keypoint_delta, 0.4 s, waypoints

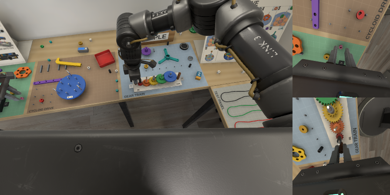R -56 571 364, 0 100 1, 16 1 -99, 12. L -647 593 284, 0 100 0, 16 0 -99, 24. Base. Camera 630, 0 91 42, 100 0 0

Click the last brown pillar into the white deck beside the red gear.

R500516501502500486498500510 L500501501499500500499499500 B500500500
